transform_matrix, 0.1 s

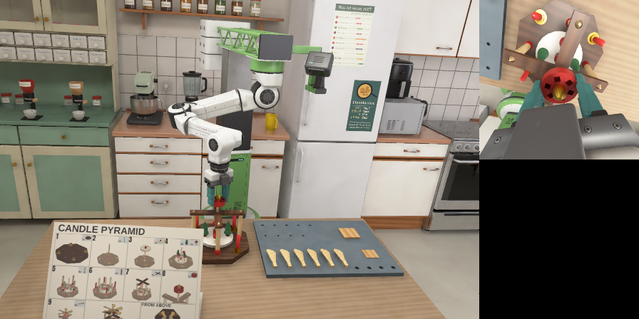R 637 -275 198, 0 0 -100, 32 -95 0, 51. Base. Camera 1811 -602 834, -88 30 -36, 30 95 6
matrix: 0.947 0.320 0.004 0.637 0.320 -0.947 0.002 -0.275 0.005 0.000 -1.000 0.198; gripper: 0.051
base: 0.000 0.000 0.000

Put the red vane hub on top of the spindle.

matrix: 0.947 0.320 0.003 0.636 0.320 -0.947 0.003 -0.274 0.004 -0.002 -1.000 0.187; gripper: 0.042
